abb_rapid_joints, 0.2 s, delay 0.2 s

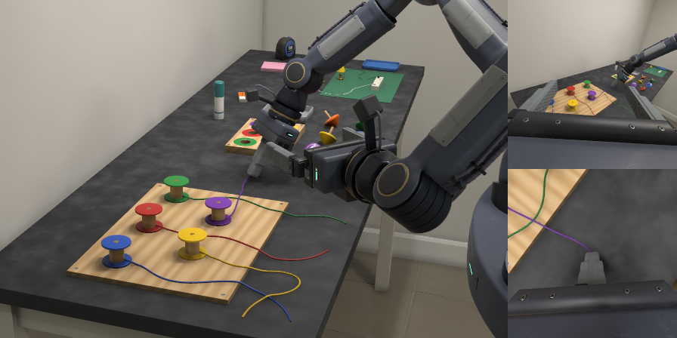R joints 19 47 3 84 4 27 120, 610 -277 822, 38 28 -88, 59 -81 0, 0. L joints 27 8 -12 121 77 77 42, 429 241 1094, 62 -78 -7, -78 -62 3, 110. Torso joints 488. Camera 303 1277 1492, 18 -90 -39, -98 -20 2
T_ROB_R: MoveAbsJ [18.6,46.7,3.5,84.1,3.7,27.0,120.4], vmax, fine, tool0;
T_ROB_R: g_MoveTo 0.0;
T_ROB_L: MoveAbsJ [27.0,7.7,-11.6,121.0,77.4,76.9,41.9], vmax, fine, tool0;
T_ROB_L: g_MoveTo 110.0;
Set_torso [488.0];

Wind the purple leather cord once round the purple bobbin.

T_ROB_R: MoveAbsJ [19.8,47.3,3.8,82.1,3.8,28.3,119.3], vmax, fine, tool0;
